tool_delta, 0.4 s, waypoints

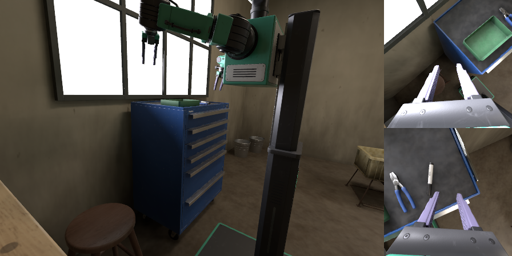R 210 -15 1496, -16 94 30, 89 1 46, 44. L -231 -132 982, -17 88 44, 94 0 35, 44. Camera 1071, 1 21 98, 100 -4 0

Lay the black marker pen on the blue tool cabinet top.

done
